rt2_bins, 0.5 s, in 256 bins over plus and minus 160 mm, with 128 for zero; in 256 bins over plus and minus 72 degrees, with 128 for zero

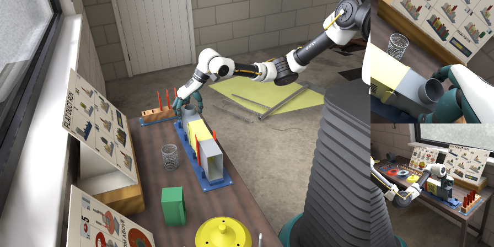R 515 -424 900, 0 3 -100, 100 -9 0, 68, tips 15 5 124, 24 88 125, 7 88 125, -10 40 66, -21 40 59. Base. Camera 809 524 1521, -23 -80 -56, -94 34 -10

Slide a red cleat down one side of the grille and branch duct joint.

0 131 107 200 128 127 128 149 128 140 128 128 116 128 128 116 128 128 128 128 128 127 129 128 128 128
